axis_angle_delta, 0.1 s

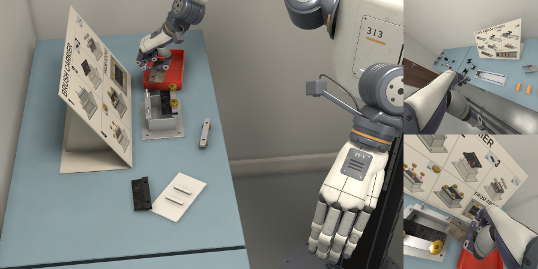R 91 -665 968, 0 0 -100, 47 -88 0, 4, tips 18 32 107, 18 59 108, 6 45 63, -10 42 56, -22 41 51. L 629 68 1285, 0 0 -100, -100 0 0, 96, tips 15 12 123, 21 -106 124, 4 -106 125, -13 -107 122, -28 -104 102. Camera 1237 217 1998, -63 -40 -66, -52 85 -1

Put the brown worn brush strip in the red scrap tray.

right position: -5.0 -2.1 -1.4; rotation: 0.04 0.09 -1.00 5.0; gripper: 0.0; thumb: 0.0 0.7 -0.4; index: 0.1 -0.7 -0.3; middle: 0.0 0.0 0.0; ring: -0.1 0.0 0.1; little: 0.0 0.0 0.0
left position: 0.0 0.0 0.0; rotation: 0.52 0.08 0.85 0.1
